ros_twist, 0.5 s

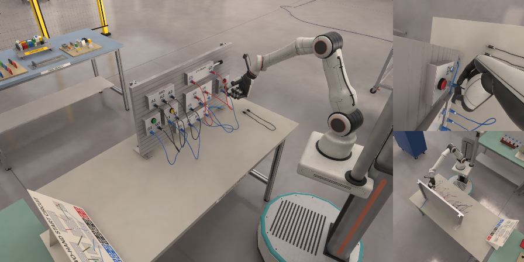R 740 -141 179, 67 61 -42, -6 -52 -85, 0, tips 25 52 154, 26 78 157, 9 64 89, -14 61 79, -31 60 72. Base. Camera 130 1257 1093, 39 -68 -63, -86 -51 1

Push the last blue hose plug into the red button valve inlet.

twist: {linear: {x: 0.022, y: -0.005, z: 0.001}, angular: {x: 0.00, y: 0.00, z: 0.00}}
gripper: {position: 0.000}
thumb: {thumb_x: 0.000, thumb_y: 0.000, thumb_z: 0.000}
index: {index_x: 0.000, index_y: 0.000, index_z: 0.000}
middle: {middle_x: 0.000, middle_y: 0.000, middle_z: 0.000}
ring: {ring_x: 0.000, ring_y: 0.000, ring_z: 0.000}
little: {little_x: 0.000, little_y: 0.000, little_z: 0.000}
cmd_vel: {linear: {x: -0.001, y: 0.000}, angular: {z: 0.001}}
